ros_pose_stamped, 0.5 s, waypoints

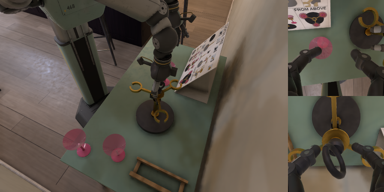R 606 13 233, 0 -1 -100, -40 92 -1, 54, tips 0 -37 145, 23 100 131, 0 35 146, -23 103 129. L 519 202 303, 30 -2 -95, 21 -97 9, 50, tips 0 35 145, 23 -99 132, 0 -33 146, -23 -102 129. Base. Camera 869 -332 761, -42 42 -80, 69 72 1
right_pose: {position: {x: 0.6061, y: 0.0133, z: 0.2334}, orientation: {x: -0.203, y: 0.979, z: -0.004, w: 0.001}}
right_gripper: {position: 0.0538}
right_thumb: {thumb_x: 0.0000, thumb_y: -0.0365, thumb_z: 0.1447}
right_index: {index_x: 0.0230, index_y: 0.1003, index_z: 0.1313}
right_middle: {middle_x: 0.0000, middle_y: 0.0350, middle_z: 0.1462}
right_ring: {ring_x: -0.0230, ring_y: 0.1025, ring_z: 0.1293}
left_pose: {position: {x: 0.5187, y: 0.2019, z: 0.3026}, orientation: {x: 0.982, y: 0.110, z: 0.150, w: 0.028}}
left_gripper: {position: 0.0500}
left_thumb: {thumb_x: 0.0000, thumb_y: 0.0350, thumb_z: 0.1446}
left_index: {index_x: 0.0230, index_y: -0.0990, index_z: 0.1324}
left_middle: {middle_x: 0.0000, middle_y: -0.0327, middle_z: 0.1464}
left_ring: {ring_x: -0.0230, ring_y: -0.1025, ring_z: 0.1290}
base: {forward: 0.0000, left: 0.0000, turn_left: 0.000}

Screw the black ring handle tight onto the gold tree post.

right_pose: {position: {x: 0.6054, y: 0.0124, z: 0.2336}, orientation: {x: -0.690, y: 0.724, z: -0.004, w: 0.001}}
right_gripper: {position: 0.0548}
right_thumb: {thumb_x: 0.0000, thumb_y: -0.0375, thumb_z: 0.1447}
right_index: {index_x: 0.0230, index_y: 0.1037, index_z: 0.1279}
right_middle: {middle_x: 0.0000, middle_y: 0.0355, middle_z: 0.1461}
right_ring: {ring_x: -0.0230, ring_y: 0.1017, ring_z: 0.1294}
left_pose: {position: {x: 0.5187, y: 0.2022, z: 0.3025}, orientation: {x: 0.982, y: 0.110, z: 0.151, w: 0.028}}
left_gripper: {position: 0.0497}
left_thumb: {thumb_x: 0.0000, thumb_y: 0.0354, thumb_z: 0.1446}
left_index: {index_x: 0.0230, index_y: -0.1030, index_z: 0.1285}
left_middle: {middle_x: 0.0000, middle_y: -0.0329, middle_z: 0.1465}
left_ring: {ring_x: -0.0230, ring_y: -0.1018, ring_z: 0.1294}
base: {forward: -0.0001, left: 0.0000, turn_left: 0.000}
